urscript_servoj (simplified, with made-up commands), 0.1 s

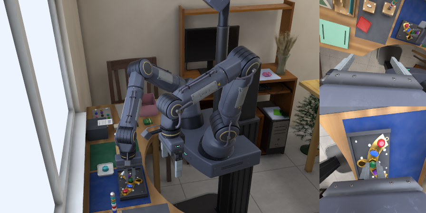R joints -31 66 8 77 -30 54 -23, 464 107 43, 0 -1 -100, 98 -18 0, 18. L joints -13 3 -28 97 -19 76 -11, 376 373 286, 0 0 -100, 0 -100 0, 110. Torso joints 518. Base. Camera 705 1190 972, -30 -83 -47, -93 36 -3
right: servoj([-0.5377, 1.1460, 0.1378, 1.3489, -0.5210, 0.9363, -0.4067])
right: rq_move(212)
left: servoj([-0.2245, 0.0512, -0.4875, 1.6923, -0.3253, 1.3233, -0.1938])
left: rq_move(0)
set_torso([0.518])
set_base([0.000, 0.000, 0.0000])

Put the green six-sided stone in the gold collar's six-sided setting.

right: servoj([-0.5393, 1.1597, 0.1304, 1.3559, -0.5326, 0.9118, -0.4041])
right: rq_move(177)
